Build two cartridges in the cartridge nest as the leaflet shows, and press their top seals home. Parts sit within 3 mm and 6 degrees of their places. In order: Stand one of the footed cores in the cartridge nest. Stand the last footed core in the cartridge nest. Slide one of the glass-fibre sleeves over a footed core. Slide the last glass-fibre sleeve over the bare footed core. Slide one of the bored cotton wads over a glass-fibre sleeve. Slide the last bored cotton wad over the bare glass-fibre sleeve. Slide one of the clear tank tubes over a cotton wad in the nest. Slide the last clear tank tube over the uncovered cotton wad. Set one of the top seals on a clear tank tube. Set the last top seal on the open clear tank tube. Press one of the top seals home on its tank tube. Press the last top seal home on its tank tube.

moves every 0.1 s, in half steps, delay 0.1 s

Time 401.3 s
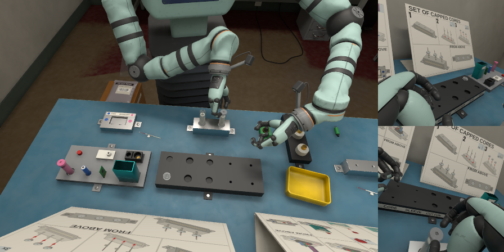C555 R523632354529593476444496417016t514519590i514559591m505536558e456623397 L541629333424556533540500592016t514481590i514441592m505464562e612588404

Ri500501500
Rm500500501
hold
R496492502
R493480505e500496496
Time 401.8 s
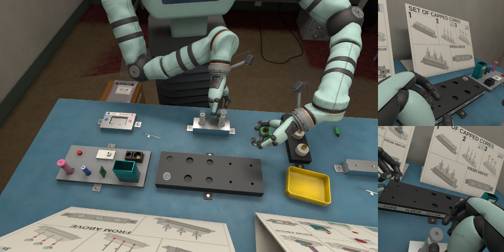C555 R523631354529593476444496417021t513516590i514562591m505536562e456623397 L541629333424556533540500592016t514481590i514441592m505464562e612588404

R484474502e497498494
R473476491e490502499
R458488471e476506499
R441502447e451500482
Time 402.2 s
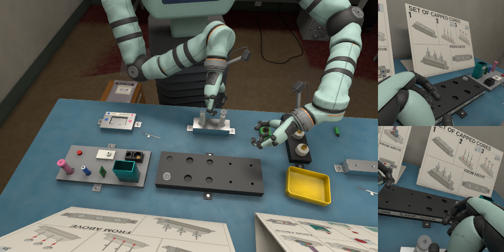C555 R519627353530592476444496417021t513516590i514562591m505536562e455623397 L541629333424556533540500592016t514481590i514441592m505464562e612588404

R431514432500502502500e431488462
R431520426
R433524425500502500500e427480464
R435526427e434480472
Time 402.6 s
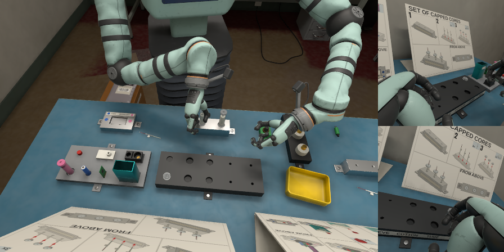C555 R504631337528593476443496418021t513516590i514562591m505536562e442621391 L541629332424556533540500592016t514481590i514441592m505464562e612588404

R435528425e434472470
R435528425500502500500e438464469
R437530429e446464472
R442532432e457468477
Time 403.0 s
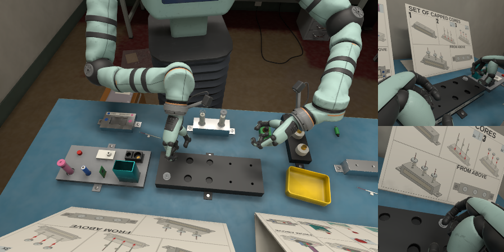C555 R490638321528593476442497419021t513516590i514562591m505536562e427615385 L541629333424556533540500592016t514481590i514441592m505464562e612588404

R453532445e470476483
R470526467e485486492
R484522486e494496497
R494516497e500500498
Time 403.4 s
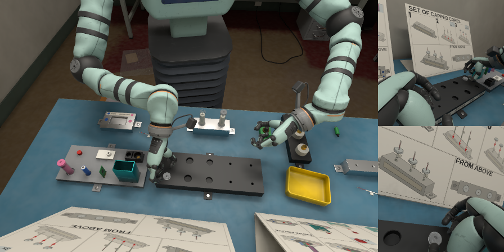C555 R481646310528593476442497419021t513516590i514562591m505536562e420610382 L541629332424556533540500592016t514481590i514441592m505464562e612588404

R498508502
hold
hold
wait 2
R500504502t500502500i500498500
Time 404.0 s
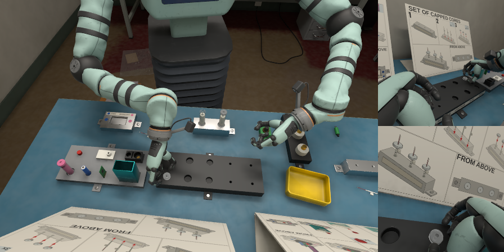C555 R481648310528593476442497419021t513516590i514562591m505536562e420610382 L541629332424556533540500592016t514481590i514441592m505464562e612588404

R502508502t501505500i501495500
R500506502
Ri500495500
Ri500496500
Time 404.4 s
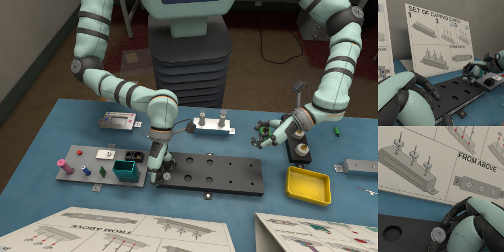C555 R481649310528593476442497419016t514519590i514559591m505536562e420610382 L541629333424556533540500592016t514481590i514441592m505464562e612588404

Rt499502500i500496500
Rt499502500i500496500
Rt500503500i501496500
Rt500504501i501496501
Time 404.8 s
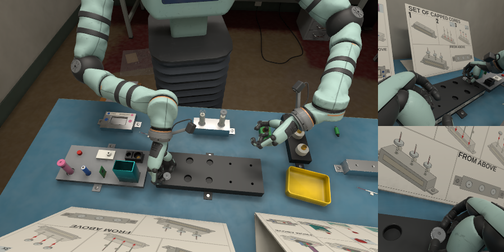C555 R481649310528593476442497419011t515521590i515554591m505536562e420610382 L541629333424556533540500592016t514481590i514441592m505464562e612588404

Rt500504501i500501500
Rt499500500i500499499
Rt499502499i500497498m500500499
Ri500495498m500500497
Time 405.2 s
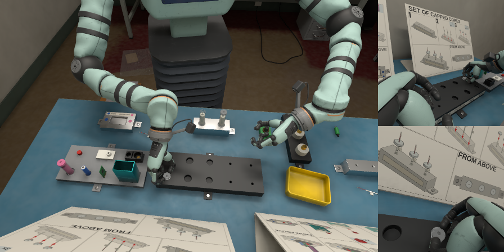C555 R481649310528593476442497419009t515524590i515553591m505536562e420610382 L541629333424556533540500592016t514481590i514441592m505464562e612588404

Rt500503499
Ri501496499m500500497
Rm500500497
hold
Rm500500498
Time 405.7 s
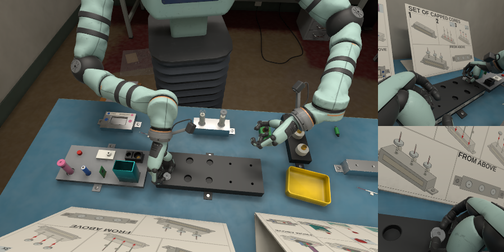C555 R481649310528593476442497419008t515524590i515552591m506537557e420610382 L541629333424556533540500592016t514481590i514441592m505464562e612588404

R500498500
R500494500
R498488500
R500482504m500501499
R506476513t500501499i500498499
